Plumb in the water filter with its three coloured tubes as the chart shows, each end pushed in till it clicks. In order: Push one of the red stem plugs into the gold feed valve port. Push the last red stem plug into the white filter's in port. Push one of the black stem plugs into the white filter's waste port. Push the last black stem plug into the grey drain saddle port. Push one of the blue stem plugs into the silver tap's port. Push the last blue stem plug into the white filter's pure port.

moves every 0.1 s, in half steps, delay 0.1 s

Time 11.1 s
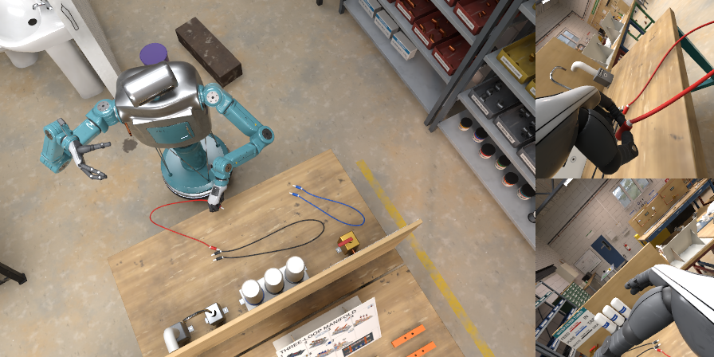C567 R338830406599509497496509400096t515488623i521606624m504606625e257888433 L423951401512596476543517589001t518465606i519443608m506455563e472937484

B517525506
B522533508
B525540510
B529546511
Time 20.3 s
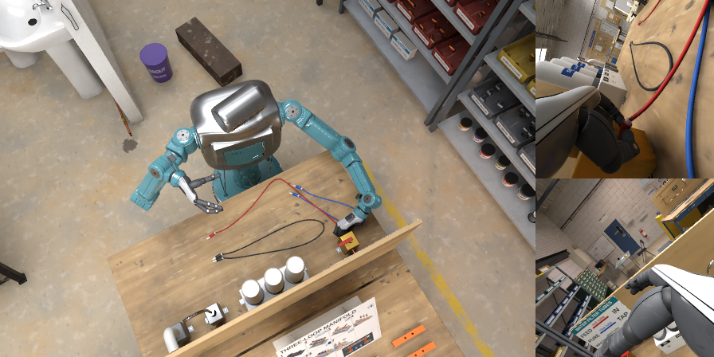C567 R441830375599510510509509401096t515488623i521606624m504606625e358888392 L564961370494588453589525537000t520465605i518443608m506455563e566930465

hold
L498500502t501489494i503512493
L498500500t500496498i501505498
L500500500t500501500i500499500
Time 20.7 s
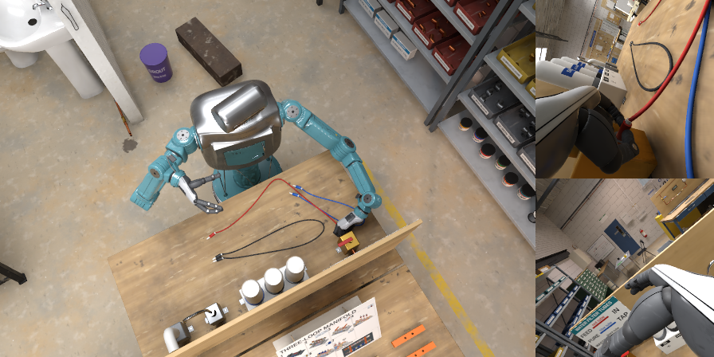C567 R441830375599510510509509401096t515488623i521606624m504606625e358888392 L564961371494588453589526537001t519465605i518443608m506455563e566930465

L500498500t500501500
L497480505t500502499i500499499e509490509
L492460513t500502500i500499499e517486520
L491448521t499505501i499493499m500500502
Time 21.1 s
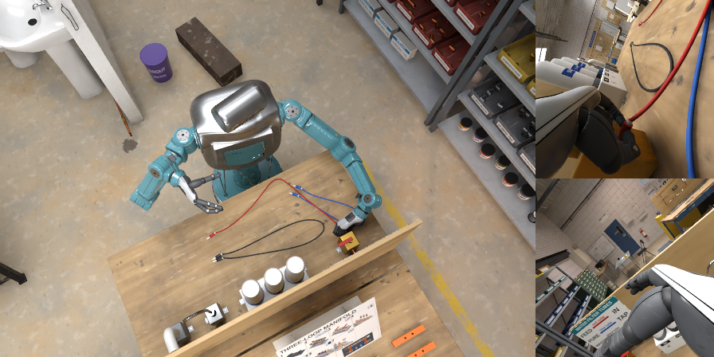C567 R441830375599510510509509401096t515488623i521606624m504606625e358888392 L564959371494588454589525537004t520467606i518441609m506455563e566929465

L492452527500496502500t498507502i499492500m500501505
L495458533503484506500t498505501m500502507
L494460543505472507500t499502499m500501507
L492458558507468507500m500500506
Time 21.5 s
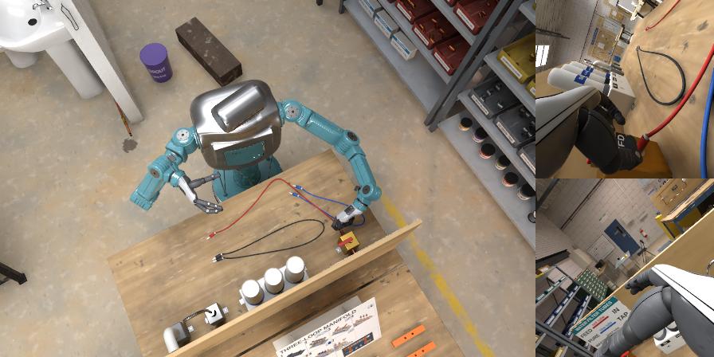C567 R441830375599510510509509401096t515488623i521606624m504606625e358888392 L562949376495589454587526542013t518473607i517434608m506457568e571927473

L493458566505468509500
L494466557504468512500
L495474547504468512500
L494476545504468512500
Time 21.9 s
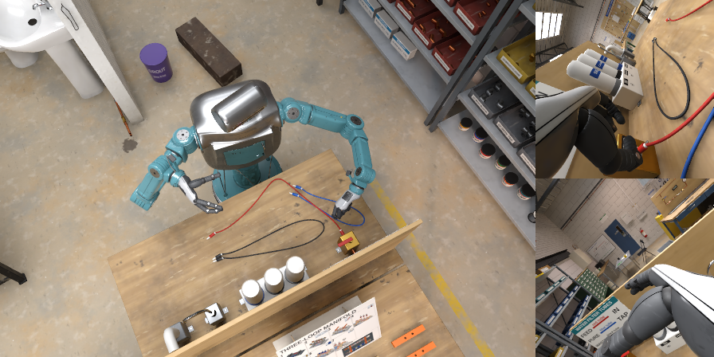C567 R441830375599510510509509401096t515488623i521606624m504606625e358888392 L561941389501590457572529563014t518473606i517433608m506457574e576922491

L495474547504466512500e515434575
L495474549504466512500
L493474549502468512500
L493472551502468512500
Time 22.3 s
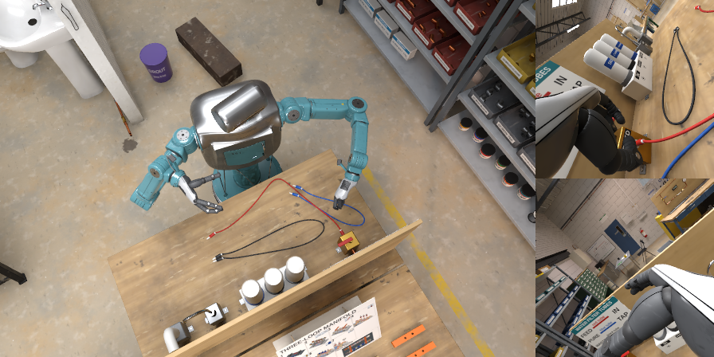C567 R441830375599510510509509401096t515488623i521606624m504606625e358888392 L560935399504592460552532579014t518473606i517433608m506457574e579909507

L493472551503468510500
L491472554504468512500
L493474549502470512500
L496484531501480508500
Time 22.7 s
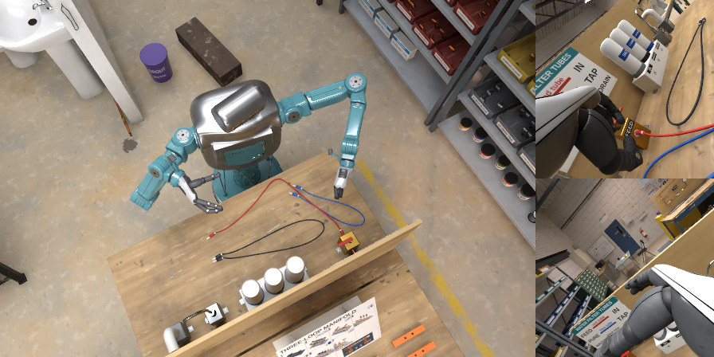C567 R441830375599510510509509401096t515488623i521606624m504606625e358888392 L558930411506593463529534590014t518473606i517433608m506457574e575881520

hold
hold
L502500500
hold
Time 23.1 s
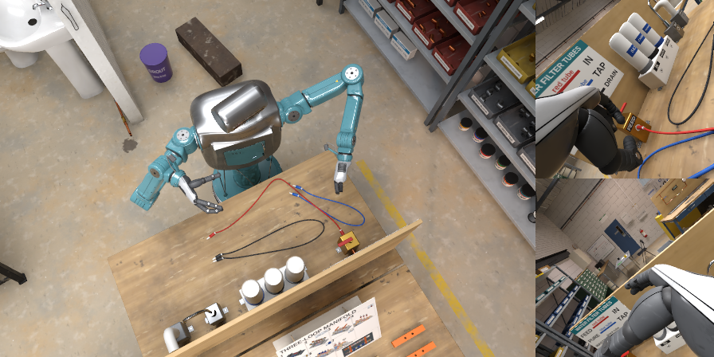C567 R441830375599510510509509401096t515488623i521606624m504606625e358888392 L558928415507593464520534592014t518473606i517433608m506457574e572875523

hold
hold
Ri499500500m500493500
Ri497500500m500467494
Ri495500500m501444473
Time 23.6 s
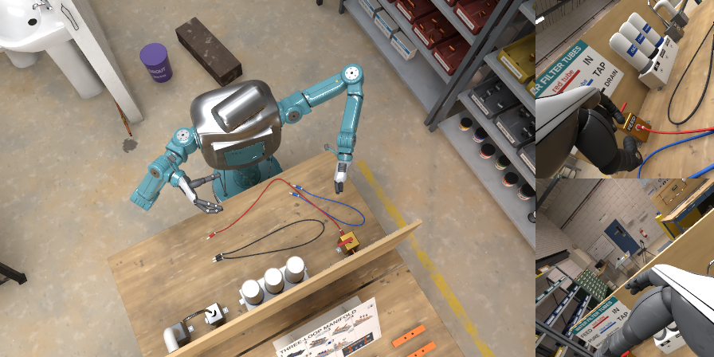C567 R441830375599510510509509401096t515488623i521606624m504605625e358888392 L558927415507593464520534592014t518473606i517433608m506457574e572875523

Ri495500500m502449457
Rm502471460
hold
Rm500497491
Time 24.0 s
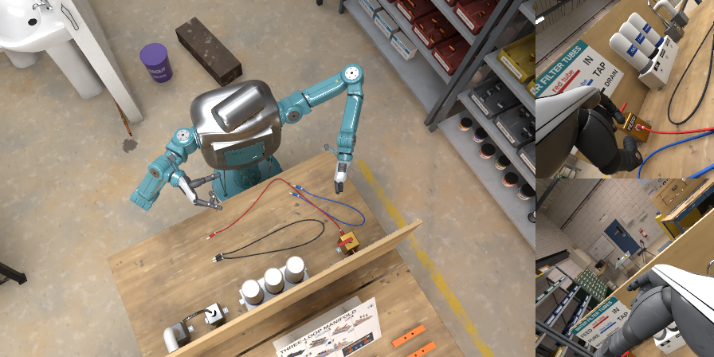C567 R441830375599510510509509401073t515488623i516605624m506545586e358888392 L558927415506593464520534592014t518473606i517433608m506457574e572875523

Rm500500494
hold
hold
R491542495t500503501i500491502
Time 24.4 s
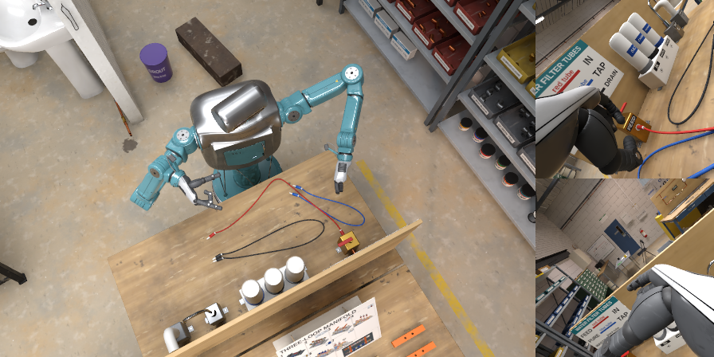C567 R441830375599510510509509401072t515488623i515605624m506544575e358888392 L558927415506593464520534592014t518473606i517433608m506457574e572875523

R484578490t500509502i500486502
R487562492t500511501i500484497
Rt500511500i500488493
Rt500509498i500489486
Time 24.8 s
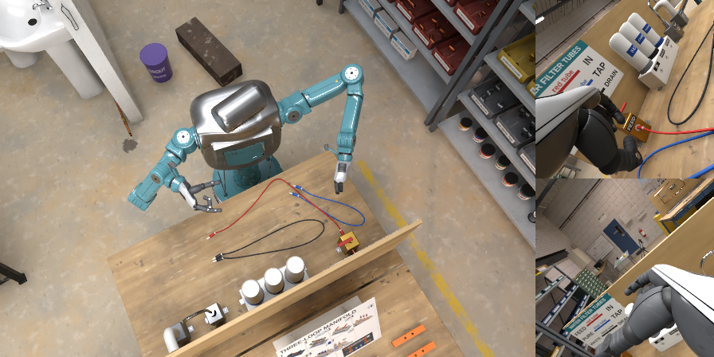C567 R439841374599509510509509401057t515496625i515591625m506544574e351897395 L558927415506593464520534592014t518473606i517433608m506457574e572875523

Rt500509493i501489486
Rt500512486i501490490
Rt500511484i501491495
Rt501510488i501492499
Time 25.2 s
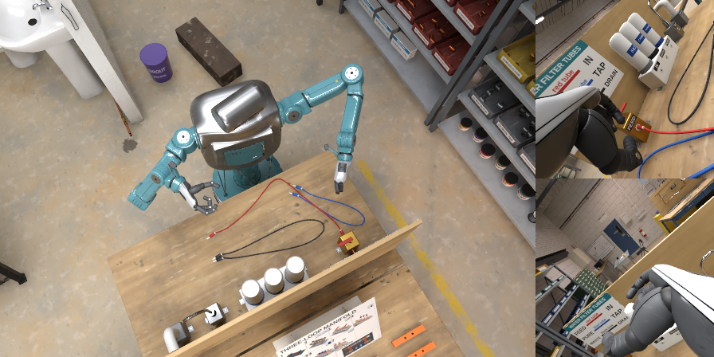C567 R439841374599510510509509401036t516509618i516576609m506544574e351897395 L558927415507593464520534592014t518473606i517433608m506457574e572875523

R503500504502498500500t501511494
R505502509505494495500t501510498i500496500
R513504518513488490500t500501499i500498499e496506503
R520506526520480487500t500503499i501493497m500500498e491506505
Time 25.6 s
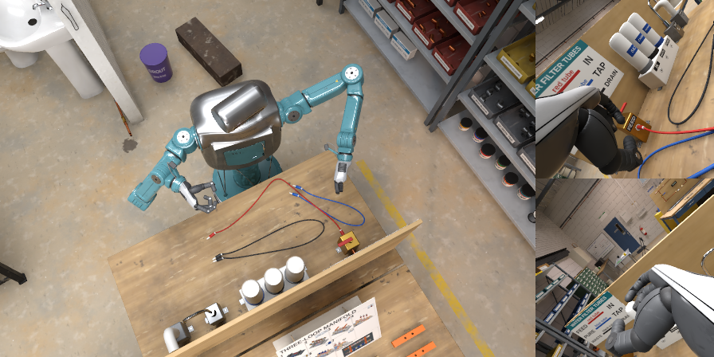C567 R440841375599508512511511401019t517522606i517568608m506544574e352897395 L558927415506593464520534592014t518473606i517433608m506457574e572875523

R523504535528474482500t500499500i500499500m500500501e493508505
R522502543535470477500t501502501m500500501e489512508
R521500550545466474500t500501500i500501501m500500501e489514508
R517496550556460470500t500506498i501495498m500500498e489520508
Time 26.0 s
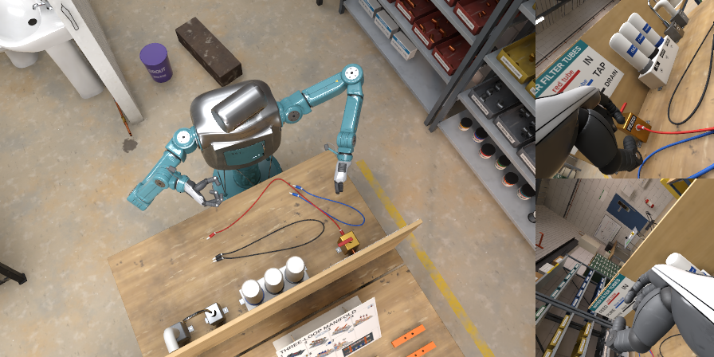C567 R444841383595491529531527409016t517524606i517566607m506544574e350899396 L558927415506593464520534592014t518473606i517433608m506457574e572875523

R511488547568458466500t500501500i500500499m501500500e487518510
R503482538580458465500t500501501i499502501m500500501e484518512
R495480525592458463500e482518515
R488478504602458462500i500502501e484522514
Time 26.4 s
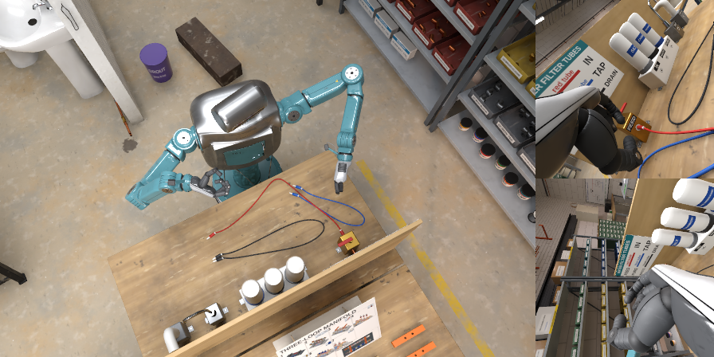C567 R446837394577451541563553443013t517527606i518565607m507544574e347903398 L558927415506593464520534592014t518473606i517433608m506457574e572875523

R483480478612460460500e484522514
R479490450620464461500e482518517
R478510426626468462500e482520519
R479534406630472464500
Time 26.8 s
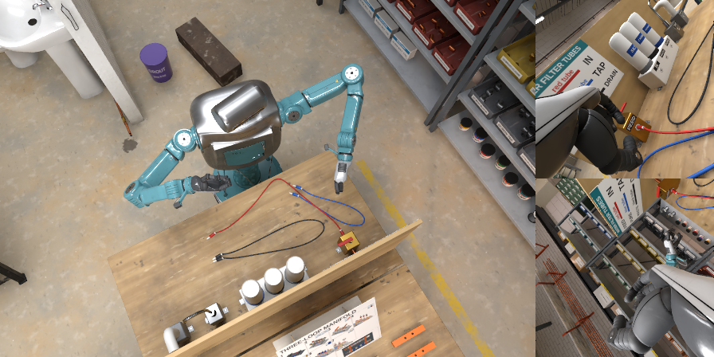C567 R442832388549413500587548512014t517527607i518567608m506544575e343907401 L558928415506593464520534592014t518473606i517433608m506457574e572875523

R481562394634478465500
R484594387637486469500
R485626393635492471500e479512521
R483652409632500473500e484516518
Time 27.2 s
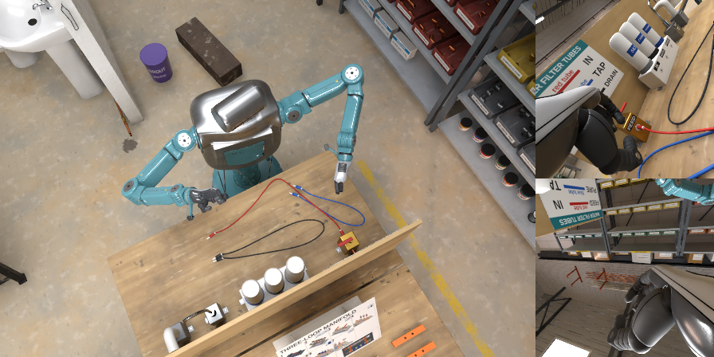C567 R437846363533440427587490548014t517527607i518567608m506544575e339910406 L558927415506593464520534592014t518473606i517433608m506457574e572875523

R484672432628506478500
R480680458621514483500
R478678487611518488500
R475672508602520494500
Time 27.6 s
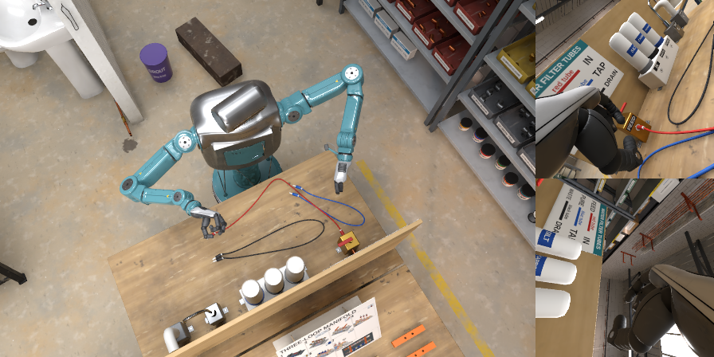C567 R433884347526520405581443510014t517527607i518567608m506544575e336913410 L558927415506593464520534592014t518473606i517433608m506457574e572875523

R471656526592520497500
R471636538581520501500
R472612544567520505500
R476588544555518504500
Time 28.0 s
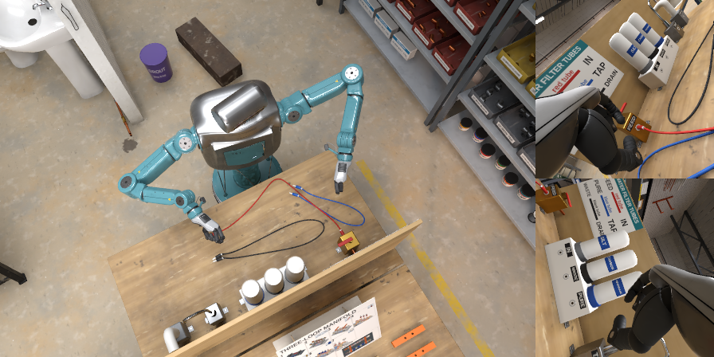C567 R427920353515576437577451459014t517527607i518567608m506544575e333913413 L558927415506593464520534592014t518473606i517433608m506457574e572875523

R479566537543514504500
R484546529529510504500
R490526518517504504500
hold
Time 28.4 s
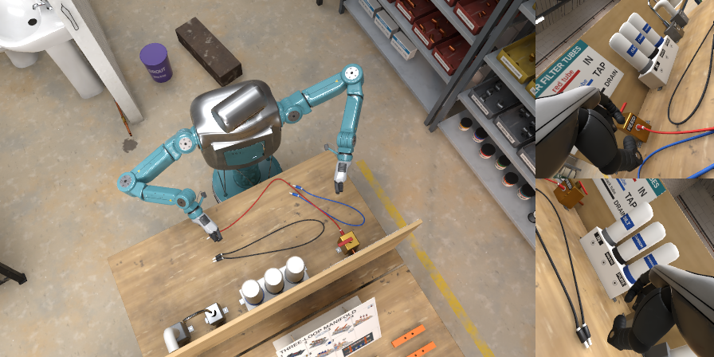C567 R422936362508593463572470438014t517527607i518567608m506544575e332913415 L558927415506593464520534592014t518473606i517433608m506457574e572875523

hold
hold
hold
R488534518500512500500
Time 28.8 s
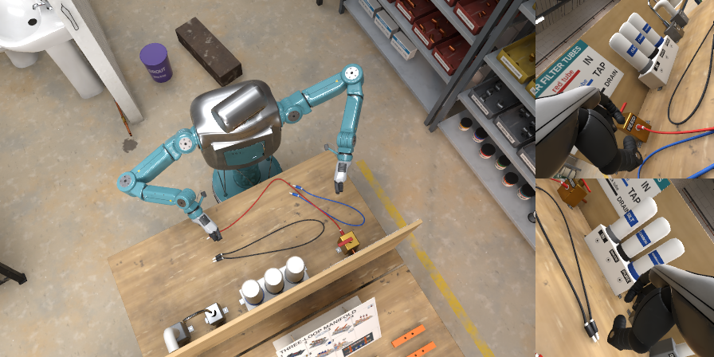C567 R421938363507594466572472437014t517527607i518567608m506544575e332913415 L558927415506593464520534592014t518473606i517433608m506457574e572875523

R475568536500522500500
R473570536500522500500
R485540520502512500500
hold
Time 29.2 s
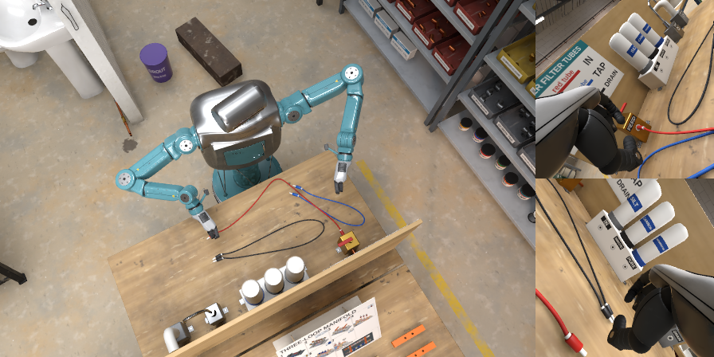C567 R417949369502594466564472428014t517527607i518567608m506544575e329914419 L558927415506593464520534592014t518473606i517433608m506457574e572875523

R500502500
hold
hold
R477500481498502500500
R454500460
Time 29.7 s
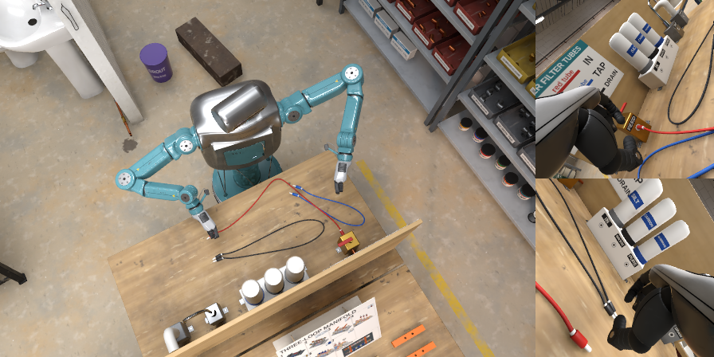C567 R416950369502594467563473427014t517527607i518567608m506544575e328915420 L558927415506593464520534592014t518473606i517433608m506457574e572875523

R445498451500502500500
R447498455500502500500
R468500472500502500500
R489500491
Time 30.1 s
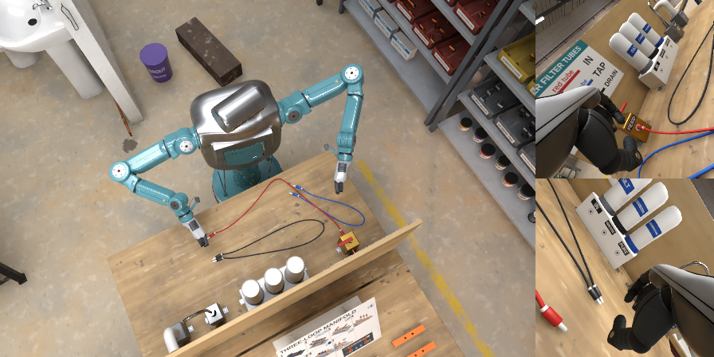C567 R405950359501594466562472426014t517527607i518567608m506544575e324906425 L558927415506593464520534592014t518473606i517433608m506457574e572875523

hold
hold
hold
B495507500
B488520500
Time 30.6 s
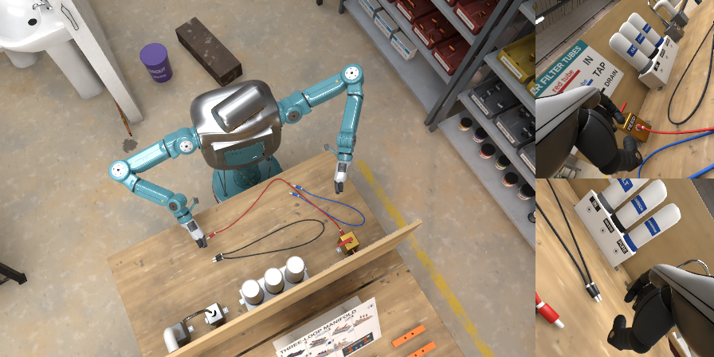C567 R405950359501594466562472426014t517527607i518567608m506544575e323905426 L558927415506593464520534592014t518473606i517433608m506457574e572875523

B480534501
B475542501
B474544501
B477540501
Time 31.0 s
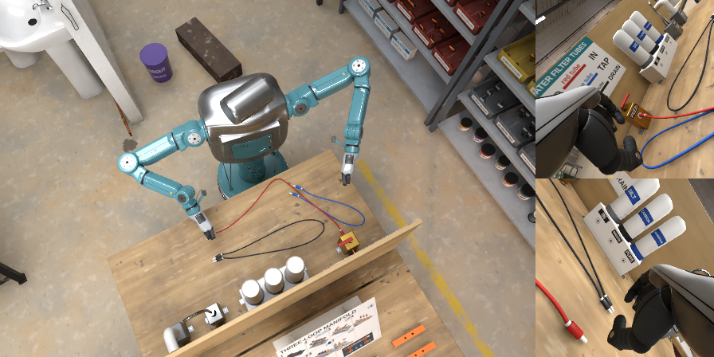C567 R415950370501594466562472426014t517527607i518567608m506544575e333905437 L568927427507593464519534592014t518473606i517433608m506457574e582875535

B482532501
B489519500
hold
hold
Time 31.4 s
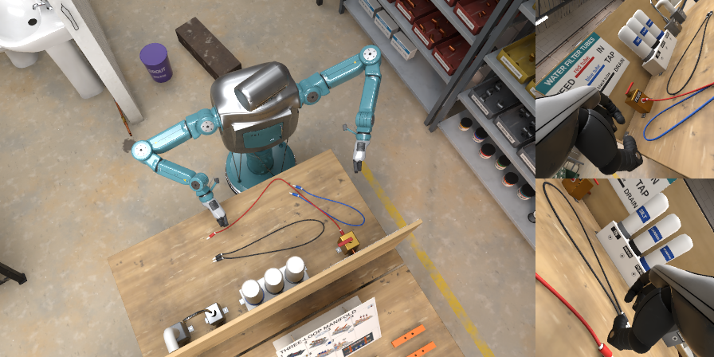C567 R427949383501594466562472427014t517527607i518567608m506544575e345905449 L580928440506593464519535592014t518473606i517433608m506457574e593875548

hold
hold
hold
hold
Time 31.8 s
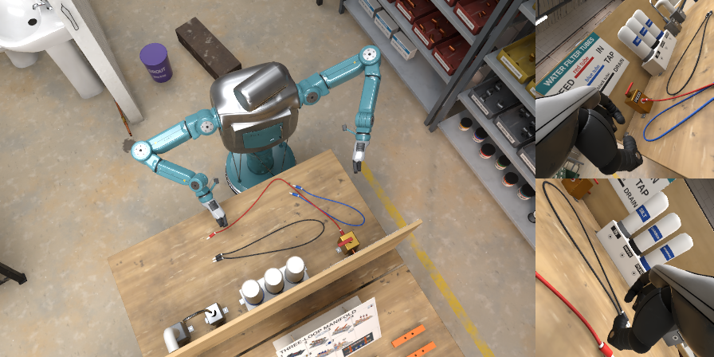C567 R426950382501594466562472427014t517527607i518567608m506544575e344905449 L579927439507593464519534592014t518473606i517433608m506457574e593875547

R479510479500502500500
R458520461500506500500
R447526453500508500500
R449526457500506500500
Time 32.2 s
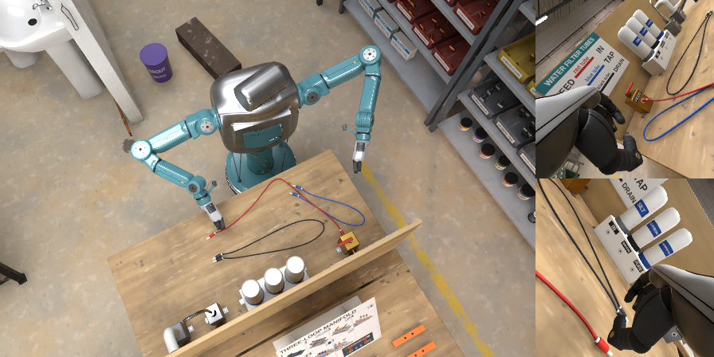C567 R422952378501594466561472425014t517527607i518567608m506544575e344904450 L579927439507593464519534592014t518473606i517433608m506457574e593875547

R470516472500504500500
hold
hold
hold
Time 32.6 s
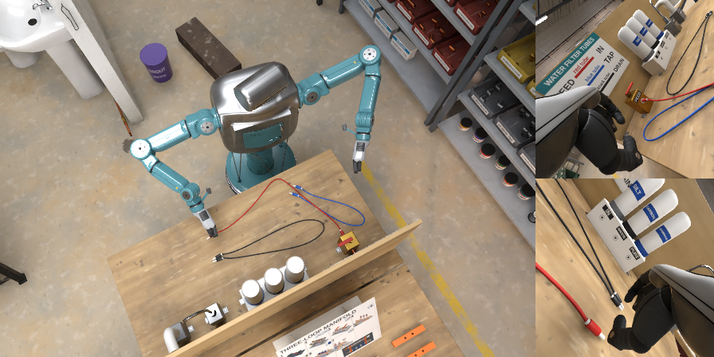C567 R415955372500594466558473423014t517527607i518567608m506544575e344903450 L579927439507593464519534592014t518473606i517433608m506457574e593875548

R498522498507498509500
R498546498515496518500
R500554498519496522500
R500552498517496522500
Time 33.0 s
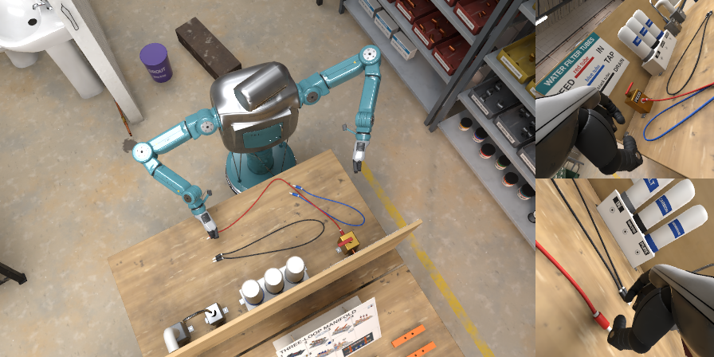C567 R414962372492596473561483423014t517527607i518567608m506544575e345907448 L579927439507593464519534592014t518473606i517433608m506457574e593875548

R500544500512496514500
R500534500505498507500
R500526500
R500524500
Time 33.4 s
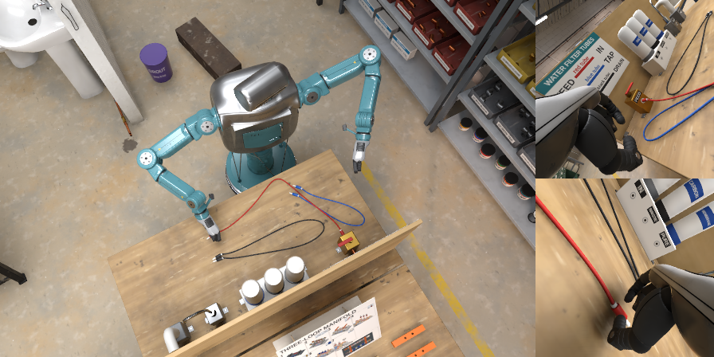C567 R414970372484597480564495423014t517527607i518567608m506544575e349914444 L579927439507593464519534592014t518473606i517433608m506457574e593875548

hold
hold
hold
R500502500t501505500i500495500
hold
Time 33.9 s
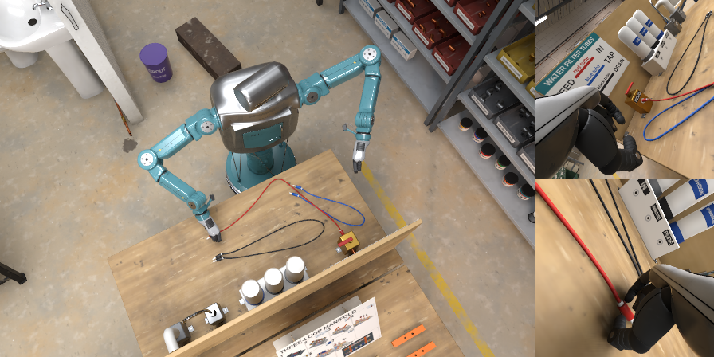C567 R414973372484597479564494423014t517527607i518567608m506544575e349916444 L579927439507593464519534592014t518473606i517433608m506457574e593875548

Ri501495500
Ri500495500
Ri500495500
Rt500502500i500495500
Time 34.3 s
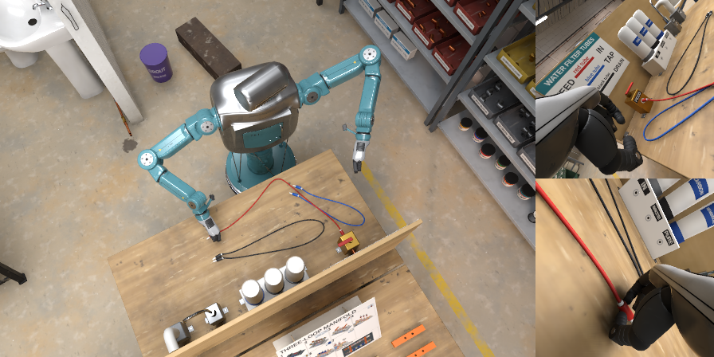C567 R414973372484597480564494423006t518531607i518561608m506544575e349916444 L579927439507593464519534592014t518473606i517433608m506457574e593875548

Rt500503500i501495500
Rt500500499i500499499
Rt501502498i501497498m500500499
Rt501505497i501494496m500500497
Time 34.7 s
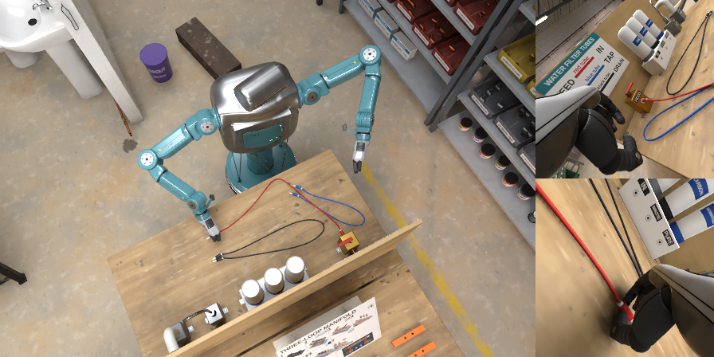C567 R414973372484597480564494423004t517532607i518558608m506544575e349916444 L579927439507593464519534592014t518473606i517433608m506457574e593875548

Rt501508497i502492496
Rt500505498i501494497m500500497
Rt500503499i501495498m500500497
Ri500496499m500500497
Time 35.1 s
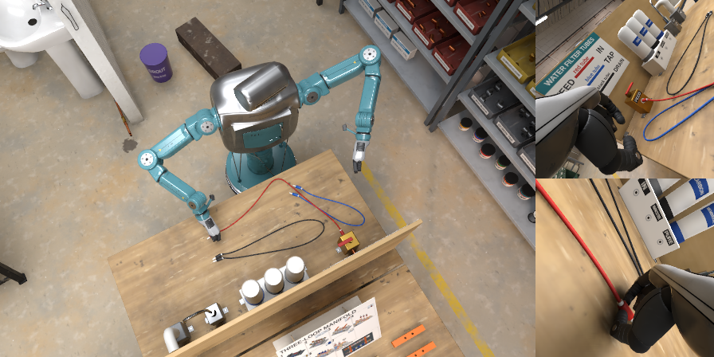C567 R414973372484597480564494423002t518533606i519557607m506544571e349916444 L579927439507593464519534592014t518473606i517433608m506457574e593875548

Rm500500497
Rm500500497
Rm500500497
R500490500t500504498i501494497m500500497
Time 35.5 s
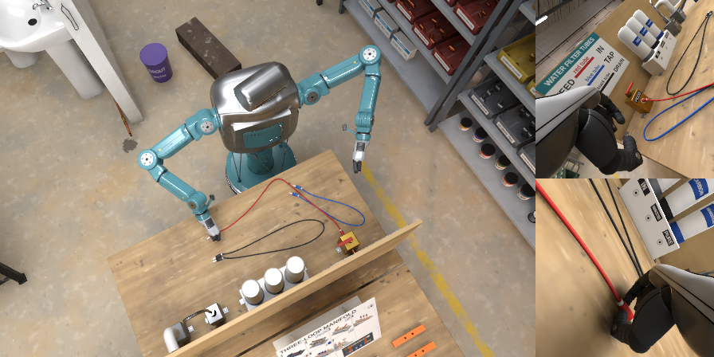C567 R414973372484597479564494423002t518534606i519558608m506544567e349916444 L579927439507593464519534592014t518473606i517433608m506457574e593875548

R500470500t500506497i501493496m500500497
R500454500500498500500t500507497i501491496m500501498
R502452500500494500500m500501498
R504460501500486498500
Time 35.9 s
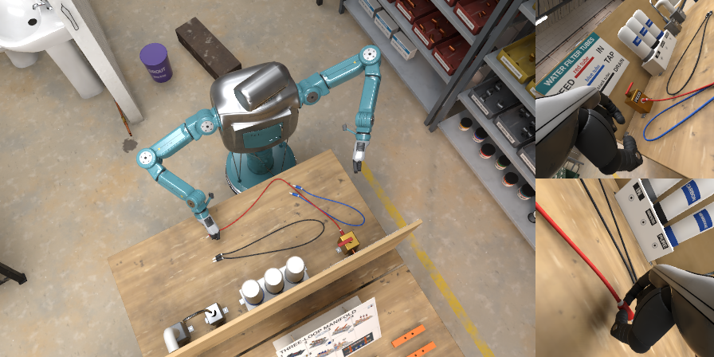C567 R414966372484597479565494424002t518534606i518557608m506544564e348913444 L579927439507593464519534592014t518473606i517433608m506457574e593875548

R506470503497476494500
R504474501497470494500
R504474501497468494500
R504472501497468494500
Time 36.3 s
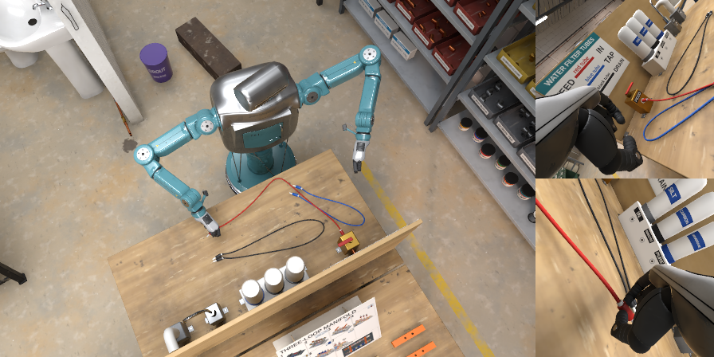C567 R415959373491597476577491437002t517534606i518557609m506545563e347909446 L579927439507593464519534592014t518473606i517433608m506457574e593875548

R506472501497468494500
R506472501497468494500
R506474501497468492500
R504478501497476494500
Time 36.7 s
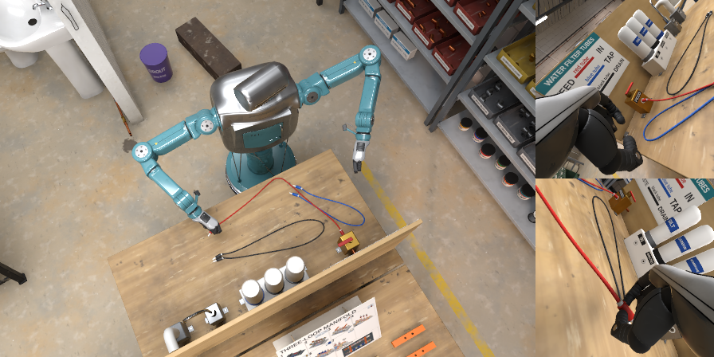C567 R417953373501596472589486457002t517534606i518557609m506545563e345906447 L579927439507593464519534592014t518473606i517433608m506457574e593875548

R502488502498488498500
hold
hold
hold
